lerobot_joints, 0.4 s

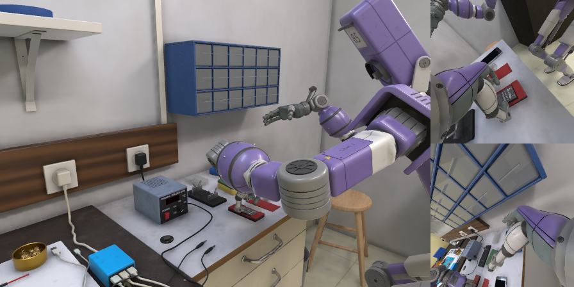R joints 78 27 -10 103 -103 72 -120, 592 -75 985, -10 95 -29, 99 7 -11, 96, tips 15 -12 123, 21 106 124, 4 106 125, -13 107 122. L joints 69 74 -36 101 -68 79 106, 433 315 762, 0 0 -100, 0 100 0, 29, tips 16 -17 107, 16 -78 108, 6 -44 69, -10 -41 61. Torso joints 267. Camera -75 975 1180, 68 -69 -24, -71 -70 -1
{"right_j1.pos": 77.6, "right_j2.pos": 27.2, "right_j3.pos": -9.7, "right_j4.pos": 102.8, "right_j5.pos": -102.8, "right_j6.pos": 71.6, "right_j7.pos": -120.3, "right_grip.pos": 100, "right_thumb_x.pos": 14.9, "right_thumb_y.pos": -12.0, "right_thumb_z.pos": 123.1, "right_index_x.pos": 21.1, "right_index_y.pos": 105.6, "right_index_z.pos": 124.2, "right_middle_x.pos": 3.9, "right_middle_y.pos": 106.3, "right_middle_z.pos": 125.3, "right_ring_x.pos": -12.6, "right_ring_y.pos": 106.7, "right_ring_z.pos": 121.6, "left_j1.pos": 68.9, "left_j2.pos": 74.3, "left_j3.pos": -36.0, "left_j4.pos": 100.6, "left_j5.pos": -67.9, "left_j6.pos": 78.7, "left_j7.pos": 105.8, "left_grip.pos": 30, "left_thumb_x.pos": 16.1, "left_thumb_y.pos": -17.4, "left_thumb_z.pos": 107.3, "left_index_x.pos": 15.8, "left_index_y.pos": -78.3, "left_index_z.pos": 108.2, "left_middle_x.pos": 6.0, "left_middle_y.pos": -44.1, "left_middle_z.pos": 68.6, "left_ring_x.pos": -10.0, "left_ring_y.pos": -40.6, "left_ring_z.pos": 61.1, "t1.pos": 266.7}

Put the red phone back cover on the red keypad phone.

{"right_j1.pos": 77.7, "right_j2.pos": 27.2, "right_j3.pos": -9.7, "right_j4.pos": 102.8, "right_j5.pos": -102.8, "right_j6.pos": 71.6, "right_j7.pos": -120.3, "right_grip.pos": 100, "right_thumb_x.pos": 14.9, "right_thumb_y.pos": -12.0, "right_thumb_z.pos": 123.1, "right_index_x.pos": 21.1, "right_index_y.pos": 105.6, "right_index_z.pos": 124.2, "right_middle_x.pos": 3.9, "right_middle_y.pos": 106.3, "right_middle_z.pos": 125.3, "right_ring_x.pos": -12.6, "right_ring_y.pos": 106.7, "right_ring_z.pos": 121.6, "left_j1.pos": 73.3, "left_j2.pos": 68.9, "left_j3.pos": -37.3, "left_j4.pos": 106.8, "left_j5.pos": -72.9, "left_j6.pos": 78.7, "left_j7.pos": 117.3, "left_grip.pos": 34, "left_thumb_x.pos": 16.0, "left_thumb_y.pos": -14.0, "left_thumb_z.pos": 108.8, "left_index_x.pos": 15.0, "left_index_y.pos": -79.4, "left_index_z.pos": 109.2, "left_middle_x.pos": 6.0, "left_middle_y.pos": -43.1, "left_middle_z.pos": 73.6, "left_ring_x.pos": -10.1, "left_ring_y.pos": -40.1, "left_ring_z.pos": 65.4, "t1.pos": 266.7}
